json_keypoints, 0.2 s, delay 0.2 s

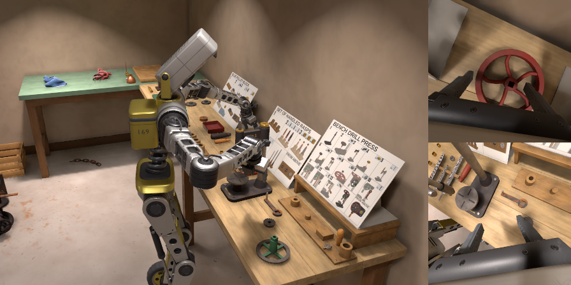R 374 -216 203, 22 41 -89, 80 -60 -8, 72. L 547 559 50, 33 13 -94, 38 -93 0, 110. Base. Camera 14 -1520 1005, 13 89 -44, 99 -14 1
{"right": {"points": [348.4, -265.0, 309.4, 337.6, -188.9, 206.4, 410.9, -243.7, 199.2]}, "left": {"points": [508.0, 542.9, 162.6, 571.6, 499.0, 50.3, 522.5, 618.8, 50.3]}, "base": [0.0, 0.0, 0.000]}

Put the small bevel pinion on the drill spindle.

{"right": {"points": [359.2, -298.4, 212.4, 375.6, -228.9, 105.6, 426.2, -305.4, 103.0]}, "left": {"points": [508.1, 542.9, 162.6, 571.7, 499.0, 50.3, 522.6, 618.9, 50.3]}, "base": [-0.1, 0.0, 0.000]}
